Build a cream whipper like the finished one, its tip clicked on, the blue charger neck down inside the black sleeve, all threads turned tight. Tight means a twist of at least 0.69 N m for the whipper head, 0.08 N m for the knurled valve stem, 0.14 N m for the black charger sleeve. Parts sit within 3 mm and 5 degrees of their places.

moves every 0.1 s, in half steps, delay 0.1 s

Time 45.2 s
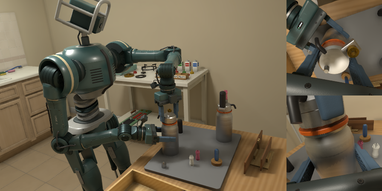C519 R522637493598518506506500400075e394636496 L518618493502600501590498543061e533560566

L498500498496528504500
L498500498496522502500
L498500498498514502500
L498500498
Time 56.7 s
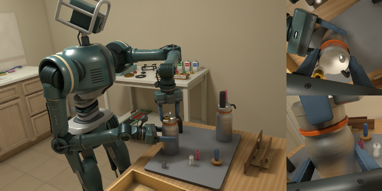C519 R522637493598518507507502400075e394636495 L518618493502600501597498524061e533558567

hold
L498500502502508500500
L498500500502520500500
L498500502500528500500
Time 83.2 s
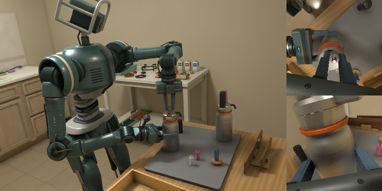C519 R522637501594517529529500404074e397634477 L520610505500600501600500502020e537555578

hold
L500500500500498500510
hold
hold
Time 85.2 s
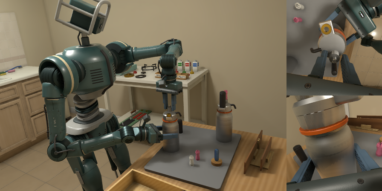C519 R522637501594517529529500404074e397635477 L520611505500600500415499552030e536552579

L500500500502382500500
L500500500502382502500
L500500500502382502500
L500500500502382500500
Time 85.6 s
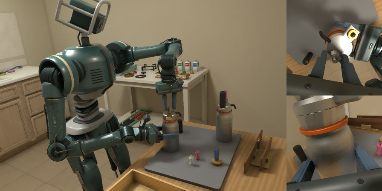C519 R522637501594517529529500404074e397634477 L520611505500600500406500466030e536551578

L500500500502382500500
L498500500502382502500
L500500500502380502500
L500500500502382502500
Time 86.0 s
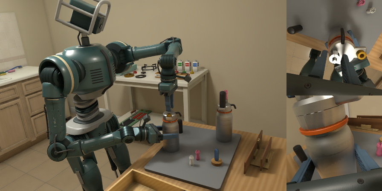C519 R522637501594517529529500404074e397634477 L520611505500600500468500405030e536549578

L500500498502382500500e498484498
L500500500502390500500
L500498500502432502500
L500500502500476502500
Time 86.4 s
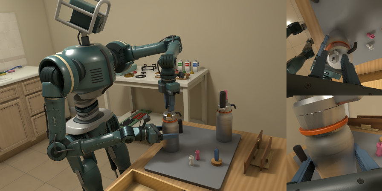C519 R522637501594517529529500404074e397634477 L520611505500600500552500415030e536547578

L500500500500496500500
hold
L500500500500500500470
hold
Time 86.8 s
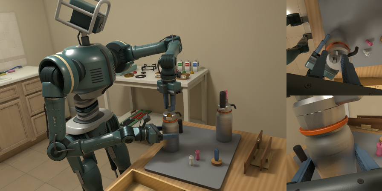C519 R522637501594517529529500404074e397634477 L520611505500600500561500421030e536547578

L500500500
hold
L500500500500510500500
L500500500500550500500
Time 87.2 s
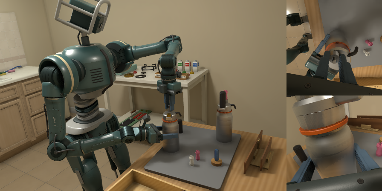C519 R522637501594517529529500404074e397634477 L520611505500600500561500421020e536547578

L500500500498594498500
L500500500498614498500
L500500500498616498500
L500500500496618498500
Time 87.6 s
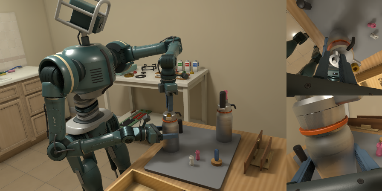C519 R522637501594517529529500404074e397634477 L520611505500600501507501400020e536549578

L500500500496616500500e500500502
L500500500496616500500
L500500500496618500500
L500500500496620500500
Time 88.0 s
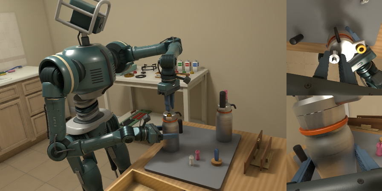C519 R522637501594517529529500404074e397634477 L520611505500600501427501432020e536549578

L500500500498618500500
L500500500498618500500
L500500500498618500500
L500500500496618500500e500500500
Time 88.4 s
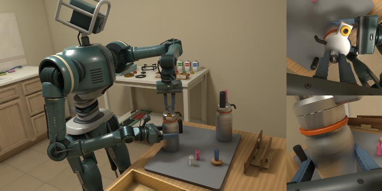C519 R522637501594517529529500404074e397634477 L520611505500600501401500514020e536552578

L500500500496618500500
L500500500498618498500
L500500500498618498500
L500500500496618498500
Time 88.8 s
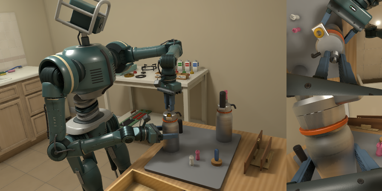C519 R522637501594517529529500404074e397634477 L520611505500600500449499586020e536553578

L500500500496618498500
L500500500498618498500e500498500
L500500500498616500500
L500500500498596500500
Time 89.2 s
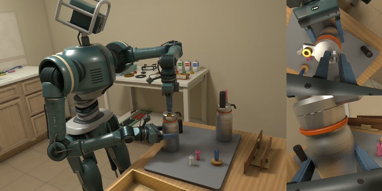C519 R522637501594517529529500404074e397634477 L520611505500600501535499594020e537554578

L500500500498574500500
L500500500498556500500
L500500500498546500500
L500500500498536500500
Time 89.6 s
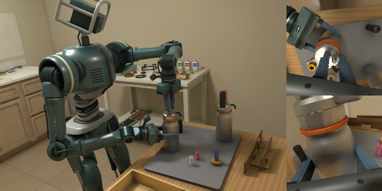C519 R522637501594517529529500404074e397634477 L520611505500600501579499562020e537554578

L500500500498530500500
L500500500498526500500
L500500500500520500500
hold
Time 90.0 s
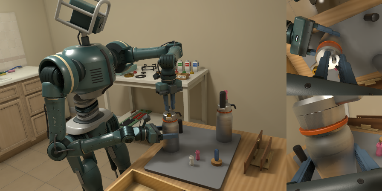C519 R522637501594517528529500404074e397634478 L520611505500600500593500537020e537555579

hold
L500500500500502500518
hold
hold
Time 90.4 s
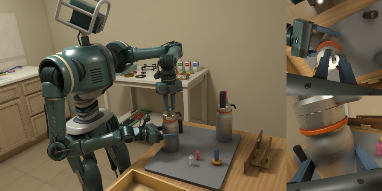C519 R522637501594517528529500404074e397634478 L520611505500600500594500533021e537555578

hold
L500498500
L502480500
L508464498498494502500
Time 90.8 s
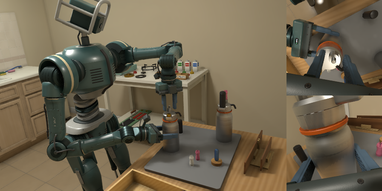C519 R522637501594517529529500404074e397634477 L520611505500600500595500532038e537555578

L528466496492470504500
L548478491488444508500
L552492489484426514500
L548504489484416518500e505508532
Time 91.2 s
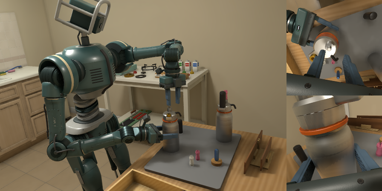C519 R522637501594517529529500404074e397634477 L526604504498600495585505552038e537553581

Re500500500 L544510489484414520500
L542512487484414524500
L540516487486416528500
L540520485489416532500
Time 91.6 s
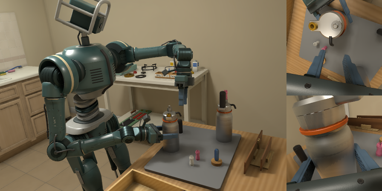C519 R522637501594517529529500404074e397634477 L536606501491597478535524591038e538556588

L538520481491418536500
L532524479491418538500
L526528478493420542500
L522530476493422546500
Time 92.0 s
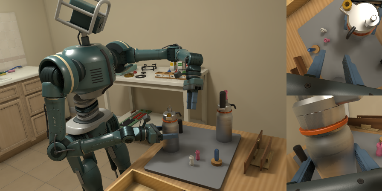C519 R522637501594517529529500404074e397634477 L544611497485592463467531589038e538562592

L518532472495424550500
L513538470497428550500
L505556460497442542500
L501576450499460530500
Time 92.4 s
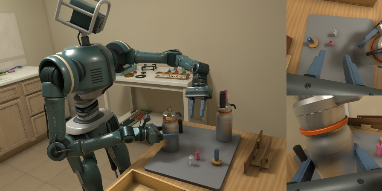C519 R522637501594517529529500404074e397634477 L547618491479583448416512553038e538569592

L497586448498480516500
L495584454
L493568466500500498500
L494546478
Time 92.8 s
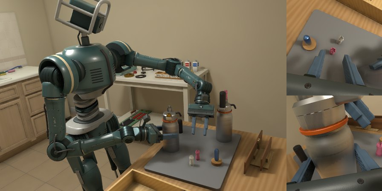C519 R522637501594517529529500404074e397634477 L547636480477579443407499536038e534580582

L496522490
hold
hold
L496518498
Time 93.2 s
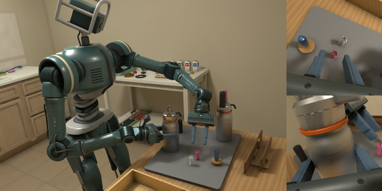C519 R522637501594517529529500404074e397634477 L546642477478579443407500537038e533583578

L494538492500498500500
L492550486
L492550482
L492542484
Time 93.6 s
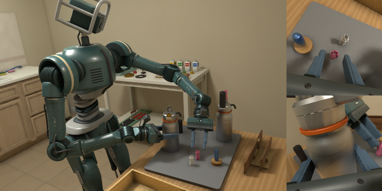C519 R522637501594517529529500404074e397634477 L545648476478579443407500536038e531586575

L496530488
L500514494
L498504498
L500500500
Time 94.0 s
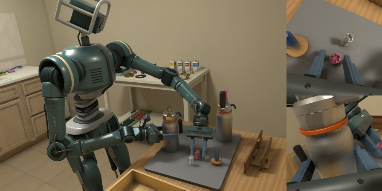C519 R522637501594517529529500404074e397634477 L543655473478579443407500536038e528590571

hold
L500500500500500500462
hold
hold
hold
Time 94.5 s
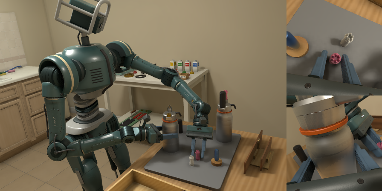C519 R522637501594517529529500404074e397634477 L543655473478579443407500536025e528590571

hold
hold
L500498500
L500488500
L500474502
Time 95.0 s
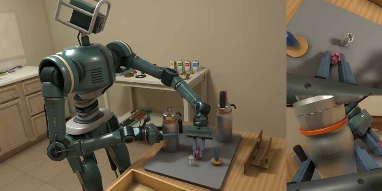C519 R522637501594517529529500404074e397634477 L543655473478579443407500536017e528590571

L504460506
L506444514
L506424526
L509404536
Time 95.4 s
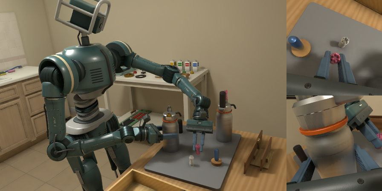C519 R522637501594517529529500404074e397634477 L544647474478579443407500536017e531586575

L511396542500496500500
L511390544502490500500
L505390546504476502500
L493396548504464502500e513424564
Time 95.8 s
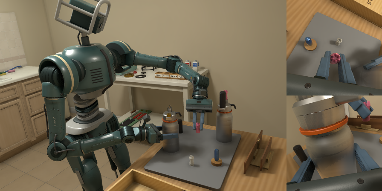C519 R522637501594517529529500404074e397634477 L546625483481580442405501532017e537574587

L471406551504460500500e505430570
L449418551502458500500e499442564
L427438549500458502500e495454552
L411460548500460502500e495466540
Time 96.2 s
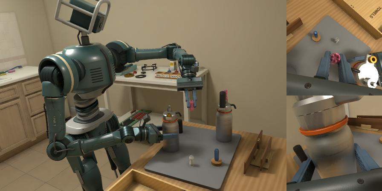C519 R522637501594517529529500404074e397633477 L541603494499581441400501502017e538559602

Re500506504 L413478548500464502500e494476526
L427494547498470500500
L449508539498480500500
L471512529500490502500
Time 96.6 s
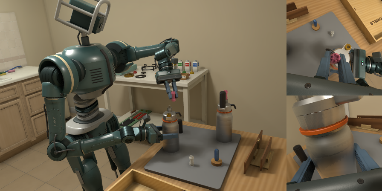C519 R522637501594517529529500404074e397634477 L523597505516579441403501475017e537554610

L486512516
hold
hold
hold
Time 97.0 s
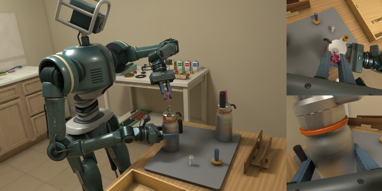C519 R522637501594517529529500404074e397634477 L519599509518579442404500471017e536555612

L500502488
L502502478
L504504474
L504508478
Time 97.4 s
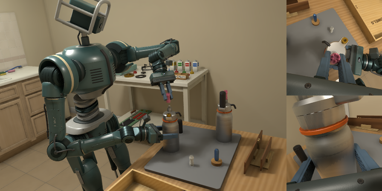C519 R522637501594517529529500404074e397634477 L519599507518579442404500471017e537555609

L502510484
L502510490
L502512496
L500516500
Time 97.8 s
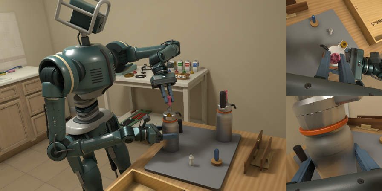C519 R522637501594517529529500404074e397634477 L520602503518579442404500471017e537556605

L500518500
L500520502
hold
L500516500
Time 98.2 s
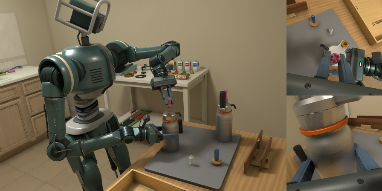C519 R522637501594517529529500404074e397634477 L520603503518579441404500471017e537558606

hold
hold
L500520502
L500524502
L500528502
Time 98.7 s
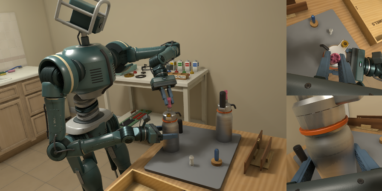C519 R522637501594517529529500404074e397634477 L520604503518578440404500471017e537558606

L500526504
L500526504
hold
hold
L500518502e502498496
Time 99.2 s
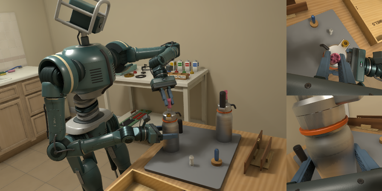C519 R522637501594517529529500404074e397634477 L520605503519578440404501472017e537559606

L500510502e500494496
L498502500e502494496
L498498500e500496494
Le500494496
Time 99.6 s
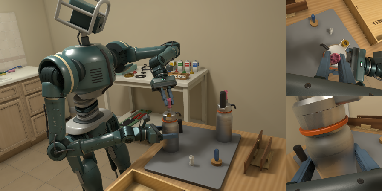C519 R522637501594517529529500404074e397634477 L520605503518579441404501471017e537558606

L498496500
hold
hold
L500500500
